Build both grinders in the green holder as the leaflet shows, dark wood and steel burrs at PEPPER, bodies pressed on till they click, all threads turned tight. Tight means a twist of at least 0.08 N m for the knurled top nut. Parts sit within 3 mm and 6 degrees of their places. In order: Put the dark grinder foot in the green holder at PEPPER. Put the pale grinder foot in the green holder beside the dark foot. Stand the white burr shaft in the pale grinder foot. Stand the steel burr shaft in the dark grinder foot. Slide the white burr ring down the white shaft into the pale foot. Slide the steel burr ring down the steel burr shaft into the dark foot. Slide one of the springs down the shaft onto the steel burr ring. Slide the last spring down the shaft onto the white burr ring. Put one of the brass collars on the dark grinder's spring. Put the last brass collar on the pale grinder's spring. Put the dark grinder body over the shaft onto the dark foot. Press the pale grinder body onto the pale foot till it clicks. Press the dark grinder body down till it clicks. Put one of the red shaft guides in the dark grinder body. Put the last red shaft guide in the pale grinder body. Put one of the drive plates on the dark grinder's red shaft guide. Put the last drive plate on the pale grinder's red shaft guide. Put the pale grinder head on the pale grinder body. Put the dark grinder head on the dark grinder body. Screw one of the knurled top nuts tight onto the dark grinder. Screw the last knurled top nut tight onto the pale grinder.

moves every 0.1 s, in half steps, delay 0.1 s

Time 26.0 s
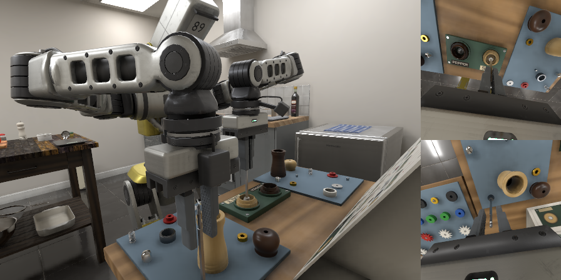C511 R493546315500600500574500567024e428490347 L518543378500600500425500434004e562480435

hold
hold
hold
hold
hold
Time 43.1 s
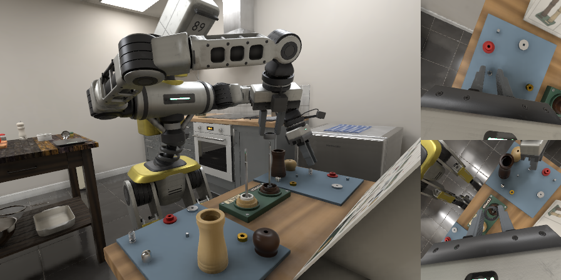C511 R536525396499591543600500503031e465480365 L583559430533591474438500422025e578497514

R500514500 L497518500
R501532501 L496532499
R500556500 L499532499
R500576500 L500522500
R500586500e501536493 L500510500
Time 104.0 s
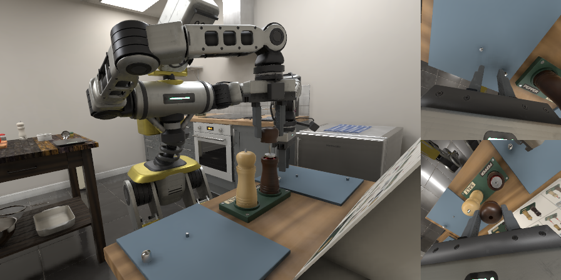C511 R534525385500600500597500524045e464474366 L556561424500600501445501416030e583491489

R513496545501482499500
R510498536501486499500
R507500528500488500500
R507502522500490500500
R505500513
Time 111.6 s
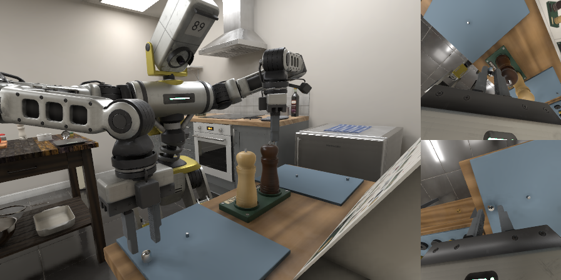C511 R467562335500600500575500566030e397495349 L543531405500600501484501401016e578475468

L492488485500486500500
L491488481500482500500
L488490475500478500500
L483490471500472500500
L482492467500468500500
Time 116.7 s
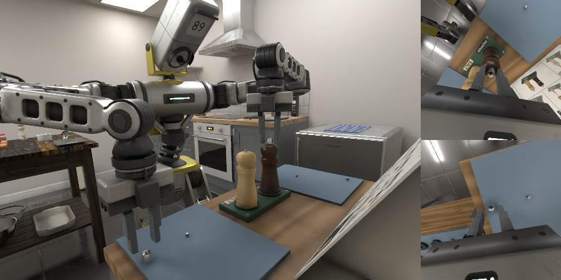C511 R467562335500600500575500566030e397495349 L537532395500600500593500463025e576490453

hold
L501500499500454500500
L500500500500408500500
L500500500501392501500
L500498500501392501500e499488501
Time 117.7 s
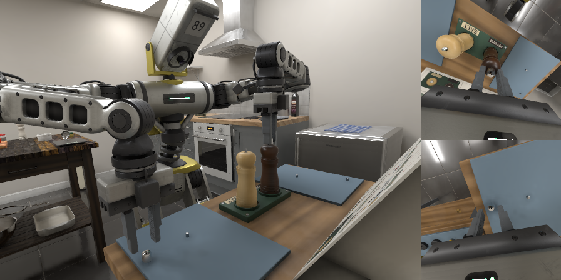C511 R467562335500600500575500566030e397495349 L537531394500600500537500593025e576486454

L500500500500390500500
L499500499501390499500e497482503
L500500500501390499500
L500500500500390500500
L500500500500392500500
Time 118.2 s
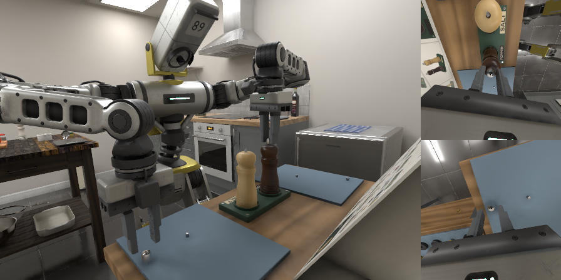C511 R467562335500600500575500566030e397495349 L537531394500600501438499579025e576483455

L500500500500392500500
L500500500500390500500
L500500500501390499500e496482502
L500498500501390499500
L500498500500392500500
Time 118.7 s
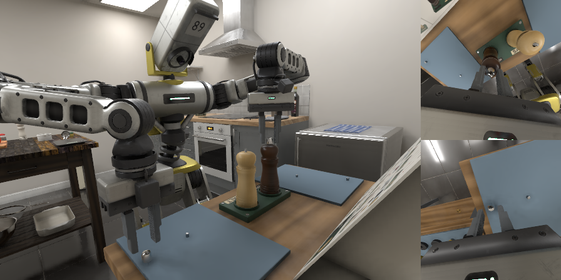C511 R467562335500600500575500566030e397495349 L537531394500600501401500488025e575479455

L500500500500392500500
L500500500501390499500
L500500500501390499500e494480503
L500500500500390500500
L500500500500392500500
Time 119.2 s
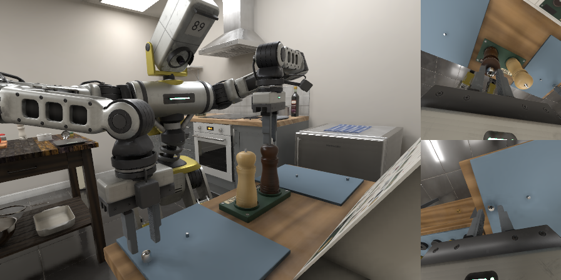C511 R467562335500600500575500566030e397495349 L537531394500600500460500408025e574475456

L500500500501392499500
L500500500501390499500
L500500500500390500500e492478503
L500500500500398500500
L499498501500436500500
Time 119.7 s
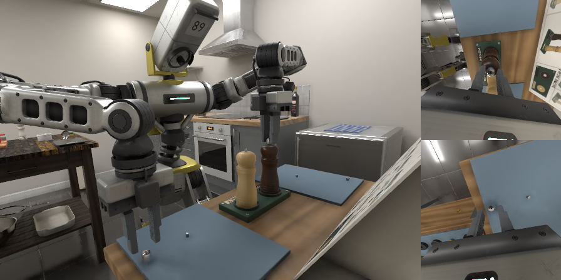C511 R467562335500600500575500566030e397495349 L537531394500600500556501417025e572470457

L500500500
hold
L500500500500500500484
hold
hold
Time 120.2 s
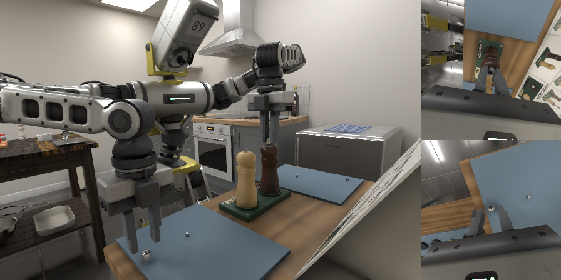C511 R467562335500600500575500566030e397495349 L537531395500600500564500423016e572470457

hold
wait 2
L500500500500546500500
L500500500500592500500
L500500500500608500500
L500500500499608501500
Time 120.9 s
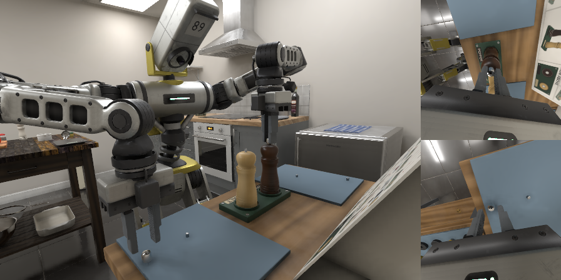C511 R467562335500600500575500566030e397495349 L537531395500600500515500401016e573473456

L500500500499610501500e504514498
L500500500500610500500
L499500499500608500500
L500500500499608501500
L500500500499610501500
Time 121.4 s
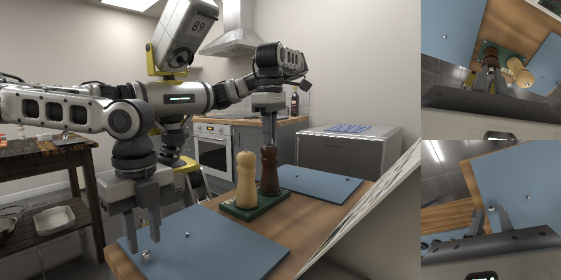C511 R467562335500600500575500566030e397495349 L537531395500600501423500436016e574477456

L500500500499610501500
L499500499499610501500e503510497
L500500500499610501500
L500500500500610500500
L500500500500608500500
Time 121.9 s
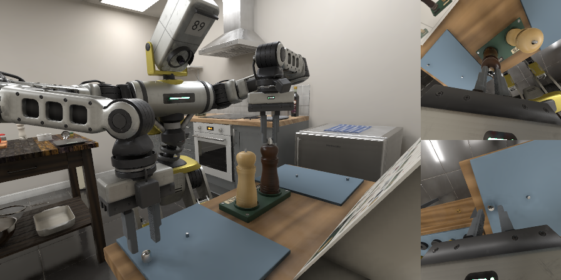C511 R467562335500600500575500566030e397495349 L537531395500600500406500534016e575481455

L499500499500608500500
L500500500499610501500e500508497
L500500500499610501500
L500500500500608500500
L500500500500608500500
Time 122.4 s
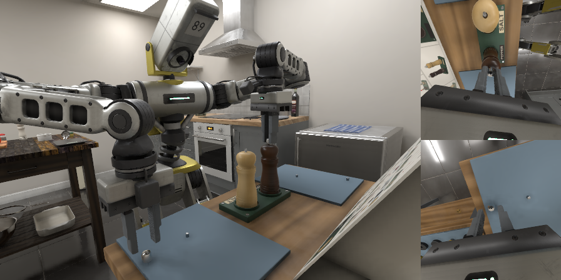C511 R467562335500600500575500566030e397495349 L537531394500600500480500598016e576485454

L500500500500610500500
L500500500499610501500
L500500500499610501500e501506501
L500500500500610500500
L499500499500608500500
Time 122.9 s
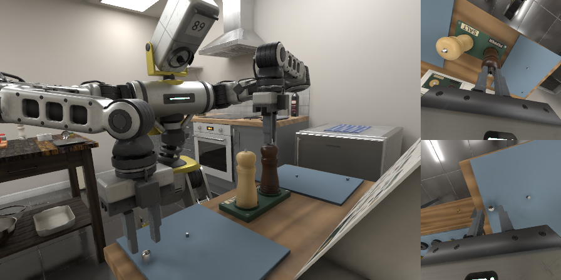C511 R467562335500600500575500566030e397495349 L537531395500600500574500567016e576487454

L499500499500608500500
L500500500499610501500
L500502500499610501500
L500502500500602500510e501504501
L500500500500564500509
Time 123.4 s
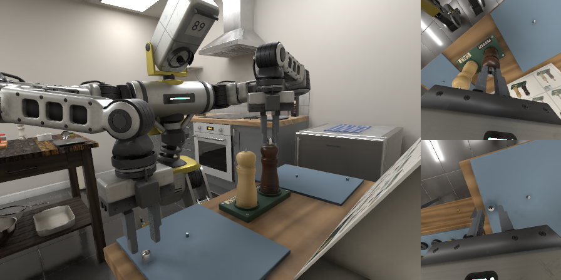C511 R467562335500600500575500566030e397495349 L537531394500600500596500473026e576490453

L500500500
hold
hold
hold
L500500500500454500500
L500500500500408500500
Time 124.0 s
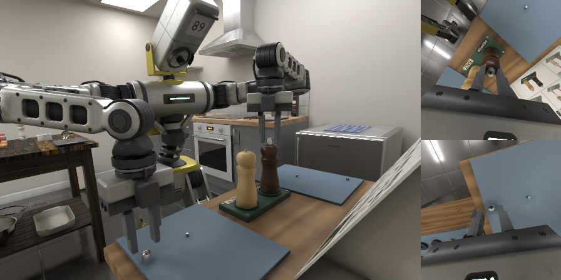C511 R467562335500600500575500566030e397495349 L537531394500600500595500468025e576490453

L500500500500392500500
L500500500500392500500
L500500500501392501500e499486501
L500500500501390501500
L500500500501390499500
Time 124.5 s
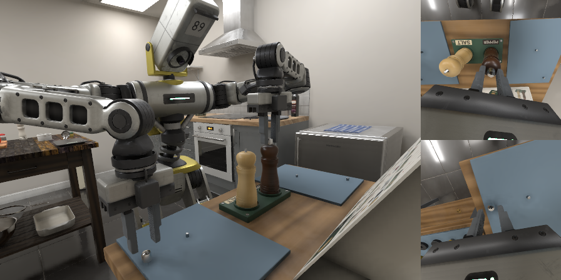C511 R467562335500600500575500566030e397495349 L537531394499600500577500563025e576487454

L500500500501392499500
L500498500500392500500
L500500500500390500500e499486504
L500500500500390500500
L499500499500390500500
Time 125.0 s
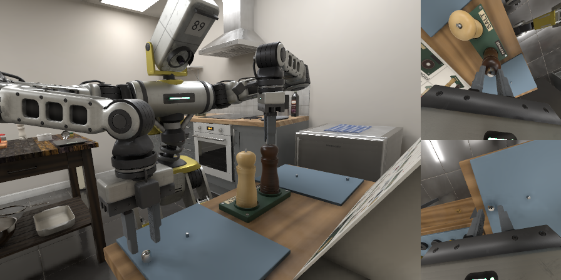C511 R467562335500600500575500566030e397495349 L537532394500600501485499599025e576485454

L500500500501392499500
L500500500501392499500
L500500500500390500500e499482507
L500500500500390500500
L500500500501392499500
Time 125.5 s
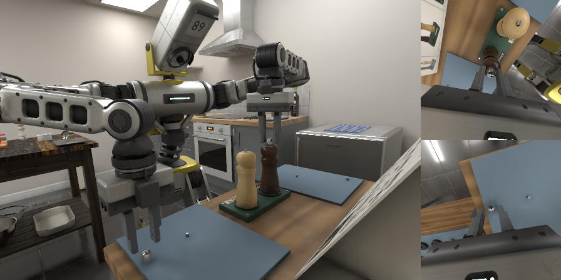C511 R467562335500600500575500566030e397495349 L537531394500600500407499538025e575481455

L500500500501392499500
L500500500500390500500
L500500500500390500500
L500500500500390500500e496480504
L500500500501390499500
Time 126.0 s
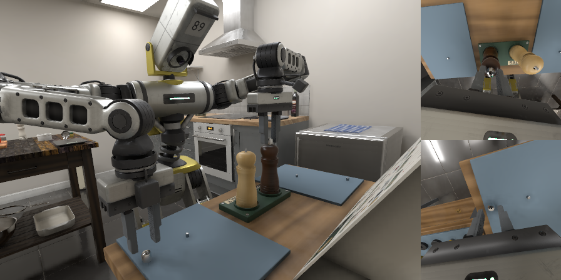C511 R467562335500600500575500566030e397495349 L537532394499600501420500440025e575477456

L500498500501392499500
L500500500500392500500
L500500500500390500500
L500500500500390500500e492478503
L500500500501392499500
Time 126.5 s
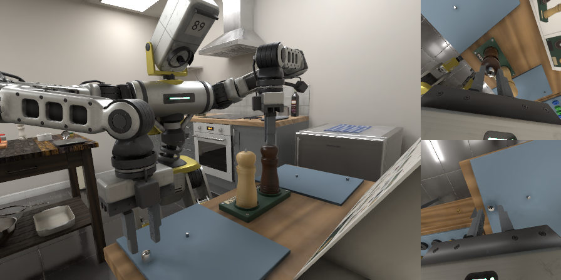C511 R467562335500600500575500566030e397495349 L537531394500600500511500401025e573473457

L500500500501400499500
L500500500500436500500
hold
hold
L500500500500500500484
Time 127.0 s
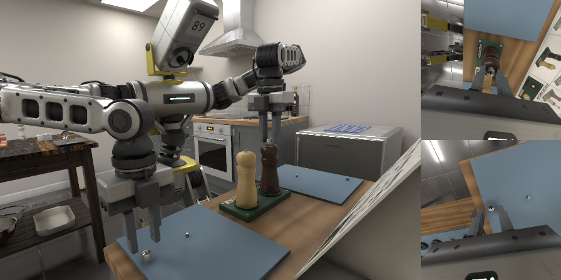C511 R467562335500600500575500566030e397495349 L537531394500600500564500423025e572470457

hold
hold
hold
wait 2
L500500500500546500500
L500500500500592500500
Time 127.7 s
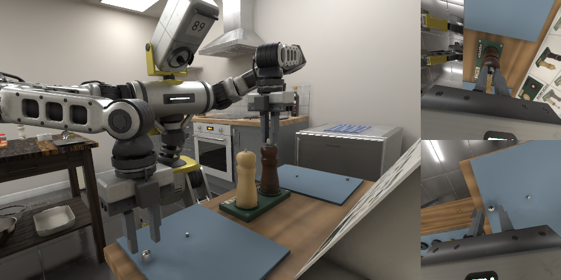C511 R467562335500600500575500566030e397495349 L537531394500600500553500415016e572471457

L500500500500608500500
L500500500500608500500
L500500500500608500500
L500500500499610501500e504512498
L500500500499610501500
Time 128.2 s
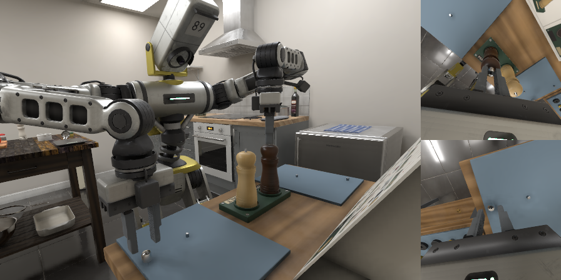C511 R467562335500600500575500566030e397495349 L537531394500600501455501411016e574476456

L500500500499610501500
L500500500499610501500
L500500500500608500500
L499500499500608500500
L499500499499610501500e501510499
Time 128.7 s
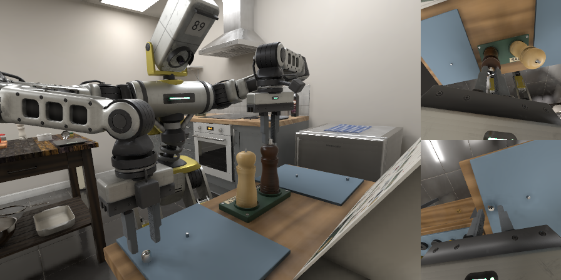C511 R467562335500600500575500566030e397495349 L537531394500600501400500492016e575480455

L500500500499610501500
L500502500499610501500
L500502500500610500500
L500502500500608500500
L500502500500608500500e501508499
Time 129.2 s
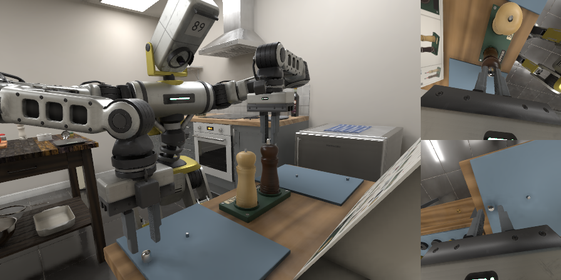C511 R467562335500600500575500566030e397495349 L537531394500600500442500582016e576484454

L500502500500610500500
L500502500500610500500
L500502500499610501500
L500502500499610501500
L500502500500608500500e500506497
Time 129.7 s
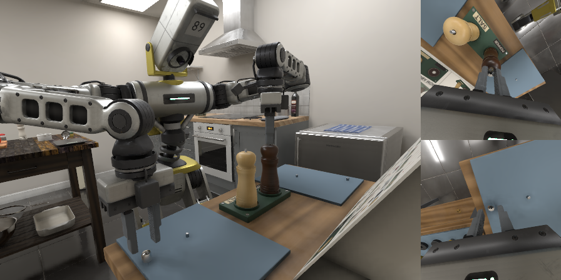C511 R467562335500600500575500566030e397495349 L537532395500600500541500591016e576487454

L500502500500608500500
L500502500500610500500
L500502500500610500500
L500502500500610500500
L500502500500610500500
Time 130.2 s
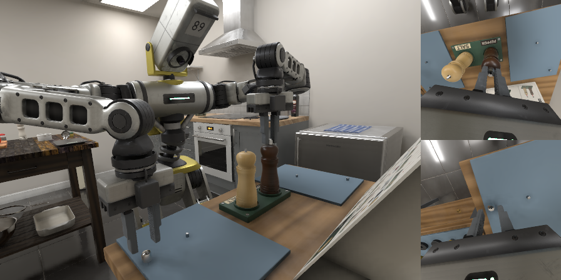C511 R467562335500600500575500566030e397495349 L537532395500600500599500512016e576490453

L500502500499602501510e500504500
L500502500501562501509
L500502500500522500500
hold
hold
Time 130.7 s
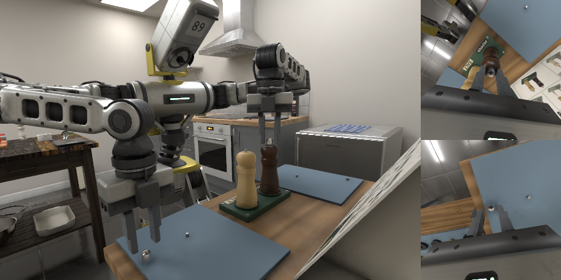C511 R467562335500600500575500566030e397495349 L537532394500600500593500463025e576490453

hold
L500498500500454500500
L500498500500408500500
L500500500500392500500
L500500500501390501500
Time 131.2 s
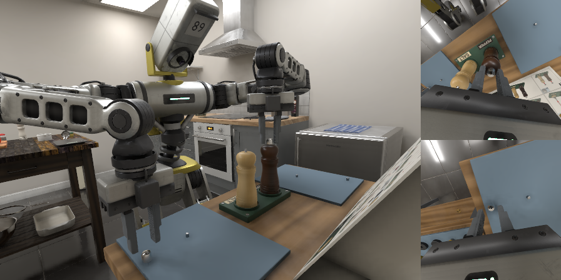C511 R467562335500600500575500566030e397495349 L537532395500600500599500517025e576490453

L500500500501390501500e499486501
L500500500501390499500
L500500500501392499500
L500500500500392500500
L500500500500390500500
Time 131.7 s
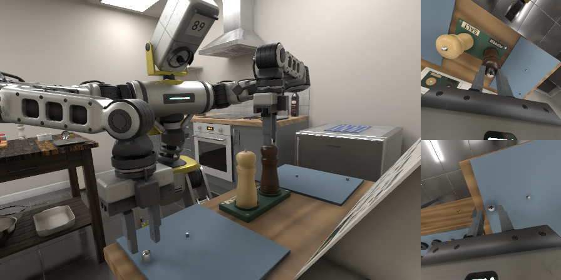C511 R467562335500600500575500566030e397495349 L537532394500600501536500593025e576487454

L500500500500390500500e499484504
L500500500501390499500
L500498500501392499500
L500500500500392500500
L500500500500390500500
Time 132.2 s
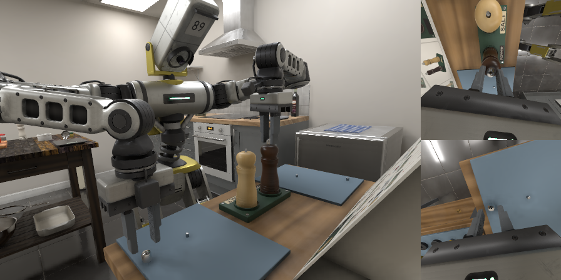C511 R467562335500600500575500566030e397495349 L537532394500600501438499579025e576484454

L500500500500390500500
L500500500500390500500e496484502
L500500500501392499500
L500498500501392499500
L500500500500390500500
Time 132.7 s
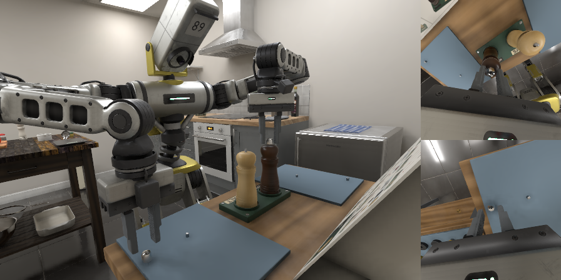C511 R467562335500600500575500566030e397495349 L537531394500600501401500487025e575480455

L500500500500390500500e496482504
L500500500501392499500
L500500500501392499500
L500500500500390500500
L500498500500390500500
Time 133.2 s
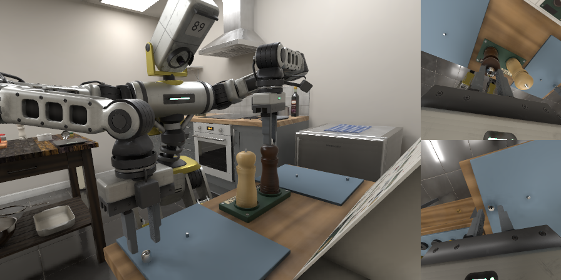C511 R467562335500600500575500566030e397495349 L537532394500600500460500408025e574476456

L500498500501390499500e493478502
L500500500501390499500
L500500500500392500500
L500500500500400500500
L500500500500436500500
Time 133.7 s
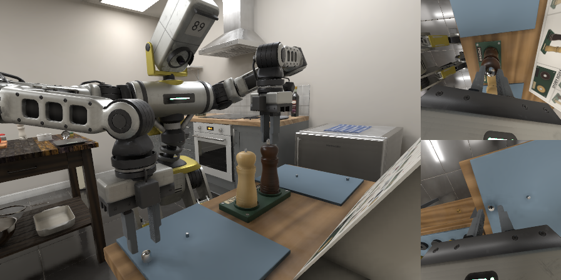C511 R467562335500600500575500566030e397495349 L537531394500600500556500417025e573471457

hold
hold
L500500500500500500484
hold
hold
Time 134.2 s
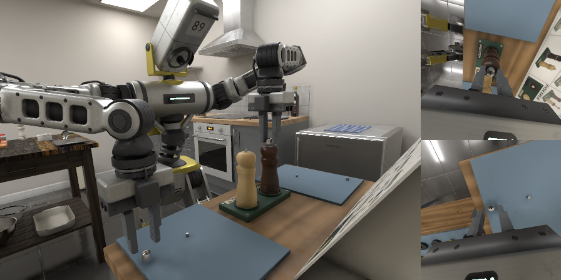C511 R467562335500600500575500566030e397495349 L537531395500600500565500424016e572471457

hold
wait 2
L499500499500546500500
L500500500500592500500
L500500500500608500500e504512498
L500500500499608501500
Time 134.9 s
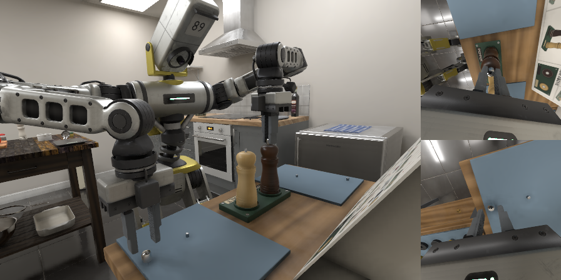C511 R467562335500600500575500566030e397495349 L537531394500600501516501401015e573473456

L500500500499610501500
L500500500499610501500
L500500500500610500500
L500500500500608500500
L500500500499608501500e504510501
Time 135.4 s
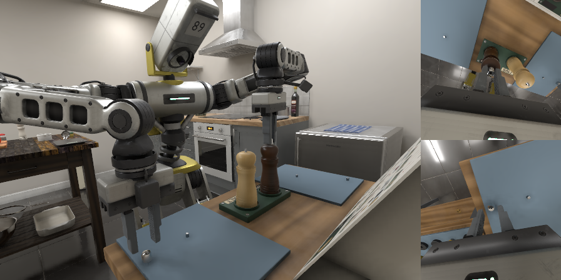C511 R467562335500600500575500566030e397495349 L537531395500600501423501436015e575478455

L500500500499610501500
L499500499499610501500
L499500499499610501500
L500500500499610501500
L500500500499610501500
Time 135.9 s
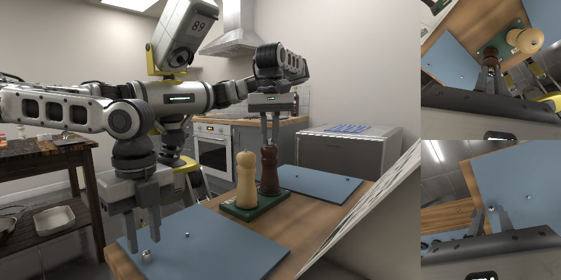C511 R467562335500600500575500566030e397495349 L537532394500600500406500533015e576482455

L500500500500608500500e501508499
L500500500500608500500
L500500500500610500500
L500500500499610501500
L500500500499610501500e501510499
